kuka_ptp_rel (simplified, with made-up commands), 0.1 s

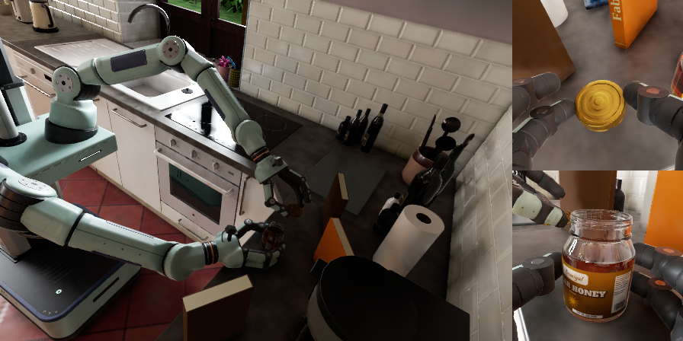R joints 1 92 30 38 68 35 -59, 930 160 858, 62 79 -5, 79 -62 0, 55, tips 0 -40 176, 15 38 178, -15 38 178. L joints 17 54 13 71 28 2 12, 939 285 899, 82 -20 -54, -33 -93 -17, 52, tips 0 36 176, 15 -45 178, -15 -33 181. Torso joints 442. Camera 1058 -383 1508, -30 74 -60, 87 47 15

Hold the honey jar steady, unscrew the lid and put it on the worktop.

R: PTP_REL {A1 0.05, A2 -0.04, A3 0.05, A4 0.09, A5 0.03, A6 -0.01, A7 -0.08}
R: GRIP(40.4)
L: PTP_REL {A1 2.06, A2 1.68, A3 2.35, A4 -2.18, A5 -2.64, A6 3.88, A7 -3.41}
L: GRIP(38.0)
